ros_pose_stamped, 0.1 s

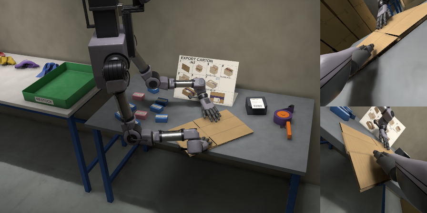R 435 -172 755, 7 20 -98, 33 92 22, 30, tips 55 104 74, 30 143 96, 5 155 99, -20 145 96, -44 120 88. L 527 170 756, 8 -20 -98, -33 92 -22, 31, tips 55 -104 74, 30 -144 95, 5 -156 99, -20 -146 96, -44 -120 88. Base. Camera 291 -1672 2043, -3 84 -54, 100 -1 -7
right_pose: {position: {x: 0.4351, y: -0.1718, z: 0.7549}, orientation: {x: 0.173, y: 0.979, z: 0.108, w: 0.018}}
right_gripper: {position: 0.0304}
right_thumb: {thumb_x: 0.0553, thumb_y: 0.1039, thumb_z: 0.0741}
right_index: {index_x: 0.0303, index_y: 0.1432, index_z: 0.0964}
right_middle: {middle_x: 0.0050, middle_y: 0.1554, middle_z: 0.0990}
right_ring: {ring_x: -0.0202, ring_y: 0.1453, ring_z: 0.0962}
right_little: {little_x: -0.0439, little_y: 0.1203, little_z: 0.0878}
left_pose: {position: {x: 0.5270, y: 0.1700, z: 0.7555}, orientation: {x: -0.173, y: 0.979, z: -0.108, w: 0.022}}
left_gripper: {position: 0.0312}
left_thumb: {thumb_x: 0.0554, thumb_y: -0.1037, thumb_z: 0.0741}
left_index: {index_x: 0.0304, index_y: -0.1439, index_z: 0.0955}
left_middle: {middle_x: 0.0050, middle_y: -0.1559, middle_z: 0.0988}
left_ring: {ring_x: -0.0202, ring_y: -0.1457, ring_z: 0.0964}
left_little: {little_x: -0.0439, little_y: -0.1204, little_z: 0.0877}
base: {forward: 0.0000, left: 0.0000, turn_left: 0.000}

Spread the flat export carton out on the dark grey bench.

right_pose: {position: {x: 0.4412, y: -0.1778, z: 0.7459}, orientation: {x: 0.174, y: 0.979, z: 0.103, w: 0.017}}
right_gripper: {position: 0.0288}
right_index: {index_x: 0.0304, index_y: 0.1429, index_z: 0.0975}
right_middle: {middle_x: 0.0050, middle_y: 0.1544, middle_z: 0.1010}
right_ring: {ring_x: -0.0202, ring_y: 0.1443, ring_z: 0.0982}
right_little: {little_x: -0.0446, little_y: 0.1221, little_z: 0.0851}
left_pose: {position: {x: 0.5058, y: 0.1748, z: 0.7465}, orientation: {x: -0.173, y: 0.979, z: -0.103, w: 0.020}}
left_gripper: {position: 0.0293}
left_index: {index_x: 0.0304, index_y: -0.1429, index_z: 0.0975}
left_middle: {middle_x: 0.0050, middle_y: -0.1531, middle_z: 0.1023}
left_ring: {ring_x: -0.0198, ring_y: -0.1445, ring_z: 0.0979}
left_little: {little_x: -0.0446, little_y: -0.1221, little_z: 0.0852}
